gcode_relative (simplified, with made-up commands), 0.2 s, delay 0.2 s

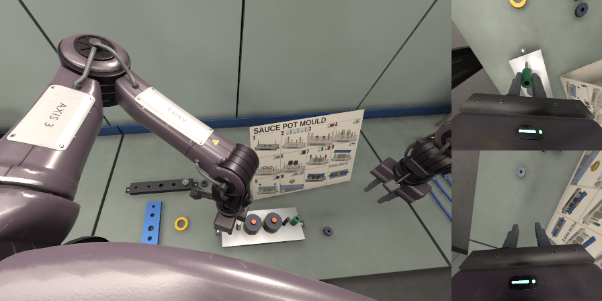R 451 -386 1033, 0 0 -100, 70 72 0, 34. L 288 39 1002, 0 0 -100, 99 -14 0, 21. Base. Camera 127 13 1582, 57 13 -81, 21 -98 0

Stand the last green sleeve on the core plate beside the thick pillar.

T2 G91 G1 X-0.5 Y0.8 Z-13.9 A0.0 B0.0 C0.0 S9.7
